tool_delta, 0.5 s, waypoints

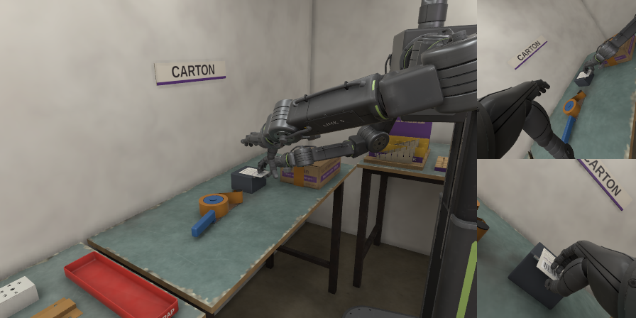R 85 453 1213, -44 84 31, -68 -54 49, 19, tips 13 24 104, 18 55 105, 3 55 105, -11 55 102, -23 58 92. L 55 250 752, -12 94 32, 31 34 -89, 81, tips 13 31 88, 18 -110 90, 4 -111 91, -10 -111 88, -25 -104 72. Base. Camera 531, -1 30 95, 100 4 0

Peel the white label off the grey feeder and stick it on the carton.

R500501496500500500490t500504500i500491500m500498500r500489500l500491500 Lt500501500m500499500r500500500l500499497 B500500500
